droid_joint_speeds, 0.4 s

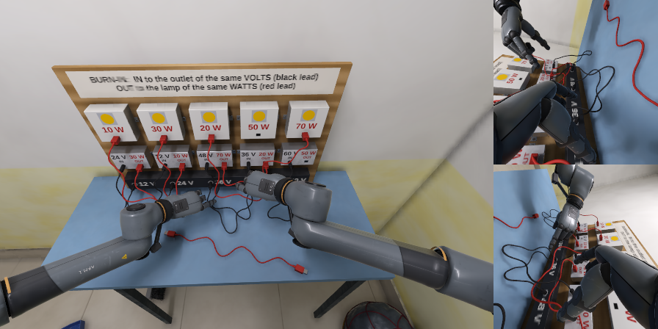R joints 30 52 -63 120 4 -31 4, 540 -14 213, 70 4 -71, 13 97 19, 63, tips 17 -7 123, 29 101 125, 6 44 75, -13 40 67. L joints 11 62 -52 103 -18 -3 21, 547 186 105, 68 3 -74, -24 95 -18, 71, tips 17 13 122, 29 -104 124, 6 -44 75, -13 -40 67. Torso joints 820. Base. Camera 131 3 726, 70 2 -72, 3 -100 0

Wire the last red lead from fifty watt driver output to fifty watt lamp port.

[-0.05, -0.05, 0.03, 0.02, -0.08, -0.10, 0.04, 0.28, -0.001, 0.002, 0.001, 0.000, -0.005, 0.000, 0.000, 0.000, 0.000, 0.000, 0.000, 0.000, -0.04, -0.02, 0.03, 0.03, -0.01, -0.07, 0.01, 0.28, 0.000, -0.006, 0.002, 0.000, 0.008, 0.001, 0.000, 0.000, 0.000, 0.000, 0.000, 0.000, 0.000, 0.000, 0.000, 0.000]
